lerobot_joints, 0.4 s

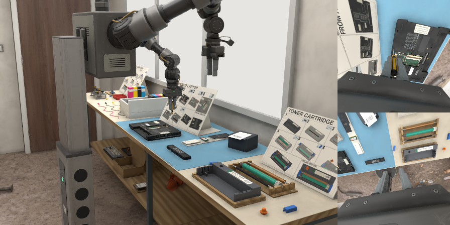R joints 128 40 -123 123 -69 20 -12, 448 -291 1242, 0 0 -100, -1 -100 0, 30. L joints 88 25 -128 79 -51 5 -129, 562 274 955, 0 0 -100, -100 9 0, 14. Torso joints 932. Base. Camera -498 -1609 1457, 47 85 -24, 88 -48 0
{"right_j1.pos": 127.9, "right_j2.pos": 40.2, "right_j3.pos": -123.4, "right_j4.pos": 122.9, "right_j5.pos": -68.8, "right_j6.pos": 19.7, "right_j7.pos": -11.7, "right_grip.pos": 27, "left_j1.pos": 87.6, "left_j2.pos": 24.8, "left_j3.pos": -128.4, "left_j4.pos": 78.9, "left_j5.pos": -51.0, "left_j6.pos": 4.9, "left_j7.pos": -128.6, "left_grip.pos": 12, "t1.pos": 932.2, "forward.pos": 0.0, "left.pos": 0.0, "turn_left.pos": 0.0}

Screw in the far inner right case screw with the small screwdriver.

{"right_j1.pos": 127.9, "right_j2.pos": 40.2, "right_j3.pos": -123.3, "right_j4.pos": 123.0, "right_j5.pos": -68.8, "right_j6.pos": 19.7, "right_j7.pos": -11.6, "right_grip.pos": 27, "left_j1.pos": 86.4, "left_j2.pos": 26.1, "left_j3.pos": -124.1, "left_j4.pos": 79.4, "left_j5.pos": -54.4, "left_j6.pos": 2.9, "left_j7.pos": -112.7, "left_grip.pos": 0, "t1.pos": 932.1, "forward.pos": 0.0, "left.pos": 0.0, "turn_left.pos": 0.0}
